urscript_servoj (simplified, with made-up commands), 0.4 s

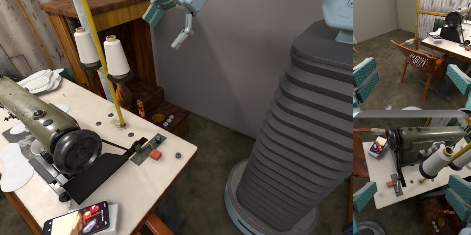R joints -9 117 136 -126 62 77, 398 -416 398, 59 -34 -73, -23 -94 24, 119. L joints 16 30 78 95 -56 -70, 525 240 234, 66 -69 -29, -72 -70 2, 120. Torso joints 430. Camera 747 -37 563, -54 -51 -67, -67 74 -3
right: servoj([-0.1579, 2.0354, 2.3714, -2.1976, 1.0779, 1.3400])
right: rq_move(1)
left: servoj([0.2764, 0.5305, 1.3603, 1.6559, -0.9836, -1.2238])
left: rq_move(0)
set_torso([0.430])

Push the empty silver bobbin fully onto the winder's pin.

right: servoj([-0.1826, 1.8050, 2.3401, -2.2815, 1.0778, 1.1463])
right: rq_move(85)
left: servoj([0.2760, 0.5292, 1.3640, 1.6519, -0.9829, -1.2204])
